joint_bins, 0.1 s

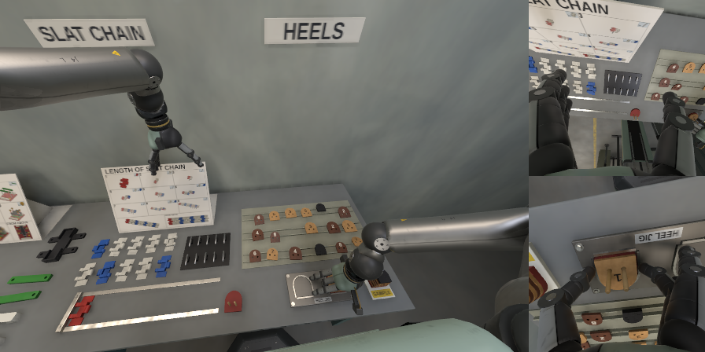R joints 76 68 -122 133 -55 -35 61, 282 -295 831, 5 0 -100, 11 99 1, 61, tips 0 -40 145, 23 86 142, 0 38 146, -23 86 142. L joints 121 21 -128 71 -75 36 -135, 640 221 1147, 0 0 -100, 0 -100 0, 126, tips 0 76 145, 23 -74 147, 0 -74 147, -23 -74 147. Torso joints 813. Base. Camera 137 -13 1544, 71 -10 -69, -14 -99 0

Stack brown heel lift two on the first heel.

128 128 128 128 128 128 128 133 128 129 128 128 130 126 128 128 128 128 130 126 128 128 128 128 128 128 128 255 128 128 128 128 128 128 128 128 128 128 128 128 128 128 128 128
